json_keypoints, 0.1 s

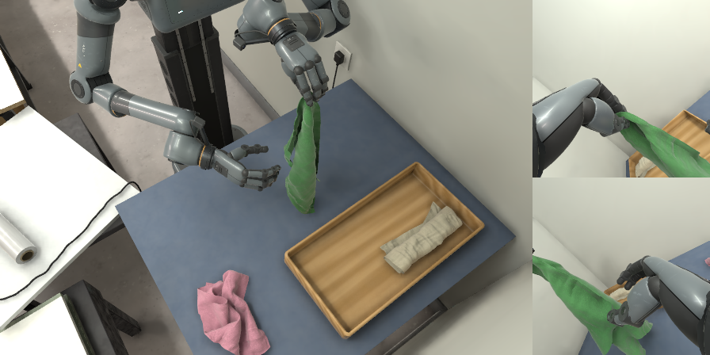R 544 -74 1080, 16 96 -23, 99 -16 2, 52, tips 17 13 124, 27 81 125, 6 81 125, -16 81 121. L 551 32 1254, 56 10 -82, -83 10 -56, 0, tips 17 -40 124, 24 -53 125, 6 -49 125, -13 -48 121. Base. Camera 1009 -362 1938, -43 26 -87, 54 84 -1
{"right": {"points": [524.7, -189.3, 1106.6, 508.2, -68.3, 1078.9, 579.4, -79.7, 1080.3], "thumb": [16.6, 12.7, 123.8], "index": [26.7, 81.3, 124.9], "middle": [5.6, 81.4, 124.8], "ring": [-15.7, 81.3, 121.4]}, "left": {"points": [483.1, 20.3, 1352.3, 542.5, 32.8, 1248.3, 559.0, 30.7, 1259.4], "thumb": [17.2, -39.7, 123.8], "index": [24.0, -52.7, 125.5], "middle": [5.6, -49.3, 125.4], "ring": [-12.6, -47.9, 121.1]}, "base": [0.0, 0.0, 0.000]}

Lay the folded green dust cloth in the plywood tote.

{"right": {"points": [523.3, -197.8, 1106.6, 503.9, -76.2, 1078.7, 580.9, -88.6, 1080.3], "thumb": [16.6, 9.5, 123.8], "index": [26.6, 84.4, 124.8], "middle": [5.6, 84.6, 124.9], "ring": [-15.6, 84.5, 121.4]}, "left": {"points": [483.4, 20.6, 1352.1, 542.7, 32.9, 1248.0, 559.3, 30.8, 1259.2], "thumb": [20.7, -66.9, 111.5], "index": [22.9, -34.6, 117.3], "middle": [5.6, -40.2, 120.3], "ring": [-13.1, -47.8, 121.1]}}
